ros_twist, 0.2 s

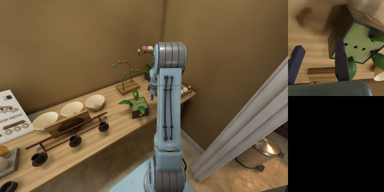R 460 -257 147, 1 12 -99, -34 94 11, 54. Camera 9 136 695, 61 -43 -66, -58 -82 0

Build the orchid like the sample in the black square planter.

twist: {linear: {x: 0.028, y: -0.220, z: -0.047}, angular: {x: -0.04, y: 0.48, z: 1.04}}
gripper: {position: 0.022}
